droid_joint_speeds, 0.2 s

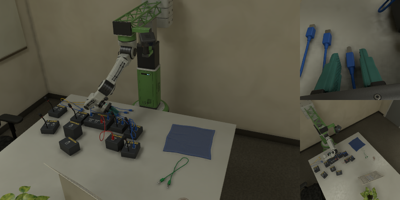R joints 0 71 137 96 -87 -101 -25, 512 -59 18, -10 84 -53, 99 11 0, 34. Torso joints 441. Base. Camera 2242 921 1314, -80 -31 -51, -35 94 -3

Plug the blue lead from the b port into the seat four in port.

[0.00, 0.00, 0.00, 0.00, 0.00, 0.00, 0.00, 1.00, 0.000, 0.000, 0.000, 0.00]
